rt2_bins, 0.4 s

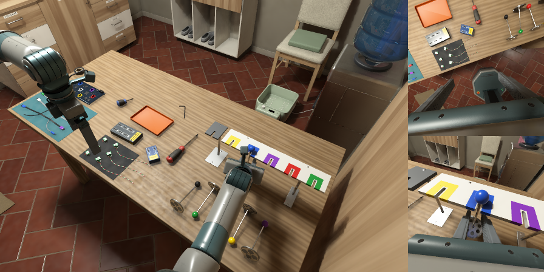R 934 -188 125, 73 32 -60, 40 -92 -1, 30. L 499 154 332, 0 0 -100, 0 -100 0, 128. Camera 411 -474 923, 46 47 -75, 72 -70 0

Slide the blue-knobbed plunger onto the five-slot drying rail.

0 103 117 133 127 127 128 122 128 128 128 128 128 128 0
